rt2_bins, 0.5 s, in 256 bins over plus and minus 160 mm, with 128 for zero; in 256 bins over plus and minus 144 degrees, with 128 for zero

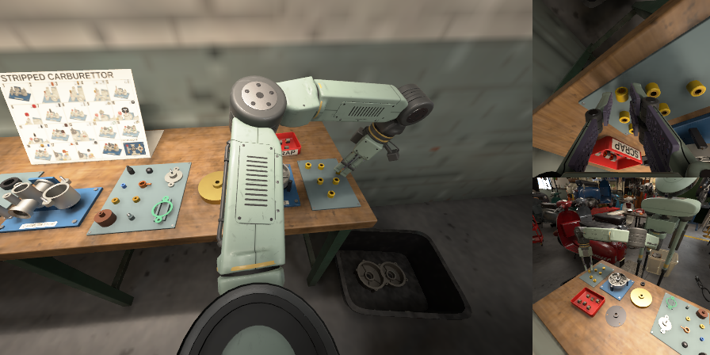R 678 -307 45, 20 26 -94, -80 60 0, 24. Base. Head -5 46. Camera 236 -7 482, 69 -6 -72, -9 -100 0

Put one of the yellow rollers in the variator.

0 129 131 135 128 128 84 204 128 128 128 128 128
